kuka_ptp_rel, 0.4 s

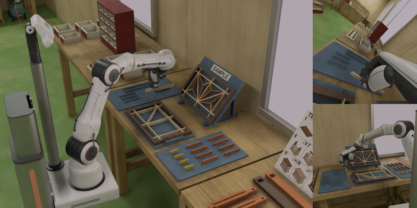R joints -28 24 84 28 64 -96, 573 434 90, 3 11 -99, 8 99 12, 0, tips 21 56 176, 34 76 178, 9 78 178, -14 61 80, -31 59 72. Torso joints 329. Base. Camera -160 -1535 1233, 30 80 -51, 93 -36 -2

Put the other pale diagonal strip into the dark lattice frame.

PTP_REL {A1 5.65, A2 -18.39, A3 23.22, A4 4.07, A5 -10.20, A6 4.47}
